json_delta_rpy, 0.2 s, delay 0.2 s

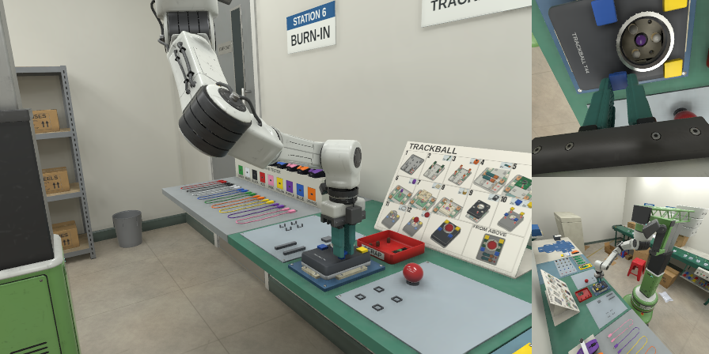R 573 -260 66, 0 0 -100, 100 1 0, 20. Base. Camera 15 -918 440, 47 86 -22, 87 -49 -5

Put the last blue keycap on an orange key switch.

{"arm": {"position": {"x": 0.2, "y": 0.1, "z": -3.4}, "grip": 0.10}}
